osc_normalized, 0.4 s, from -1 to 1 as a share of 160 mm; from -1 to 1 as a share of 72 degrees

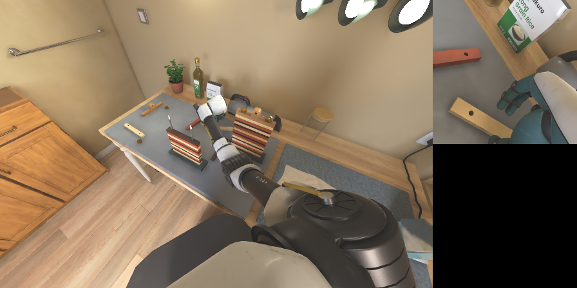R 639 -355 77, -4 0 -100, 84 -55 -3, 35, tips 15 22 125, 24 72 126, 7 72 126, -10 40 66, -21 39 59. Base. Head -29 49. Camera 80 -42 666, 55 -31 -78, -48 -88 2

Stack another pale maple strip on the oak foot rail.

[0.001, -0.021, 0.000, -0.001, -0.011, 0.009, 0.27, 0.000, 0.000, 0.000, 0.000, 0.000, 0.000, 0.000, 0.000, 0.000, 0.000, 0.000, 0.000, 0.000, 0.000, 0.000, 0.000, 0.000, 0.000, 0.000, 0.000]
